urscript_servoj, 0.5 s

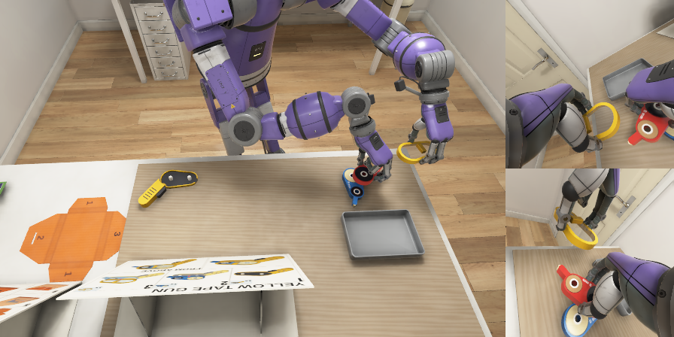R joints 60 0 -53 92 3 -88 45, 509 97 878, 1 0 -100, 98 17 1, 45, tips 16 16 124, 24 75 125, 5 78 125, -10 43 56. L joints 64 43 -35 104 45 -76 21, 560 203 947, 0 0 -100, -96 27 0, 52, tips 14 -11 124, 24 -80 125, 7 -78 126, -11 -43 56. Torso joints 454. Base. Camera 770 -463 1591, -50 31 -81, 53 85 0
servoj([1.0468, -0.0077, -0.9203, 1.6140, 0.0527, -1.5301, 0.7816]) # right
rq_move(136) # right
set_thumb([0.016, 0.016, 0.124]) # right
set_index([0.024, 0.075, 0.125]) # right
set_middle([0.005, 0.078, 0.125]) # right
set_ring([-0.010, 0.043, 0.056]) # right
servoj([1.1104, 0.7519, -0.6090, 1.8152, 0.7898, -1.3326, 0.3715]) # left
rq_move(116) # left
set_thumb([0.014, -0.011, 0.124]) # left
set_index([0.024, -0.080, 0.125]) # left
set_middle([0.007, -0.078, 0.126]) # left
set_ring([-0.011, -0.043, 0.056]) # left
set_torso([0.454])
set_base([0.000, 0.000, 0.0000])

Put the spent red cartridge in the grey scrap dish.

servoj([1.0925, 0.0241, -0.8611, 1.5195, 0.1138, -1.4452, 0.7143]) # right
rq_move(175) # right
set_thumb([0.020, 0.067, 0.103]) # right
set_index([0.021, 0.048, 0.117]) # right
set_middle([0.005, 0.051, 0.116]) # right
rq_move(155) # left
set_thumb([0.020, -0.063, 0.106]) # left
set_index([0.021, -0.051, 0.118]) # left
set_middle([0.006, -0.052, 0.117]) # left
set_base([0.000, 0.000, 0.0001])
